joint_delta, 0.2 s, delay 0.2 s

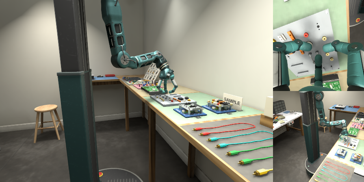R joints -31 2 99 -37 -85 -113, 402 118 54, 0 -1 -100, -80 60 -1, 27, tips 0 -26 137, 17 10 136, -17 10 137. Torso joints 811. Base. Camera 154 -867 277, 5 98 -20, 100 -6 -2

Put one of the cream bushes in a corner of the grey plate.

R399532415473441657493t500507500i498499500m502499500 B500500500
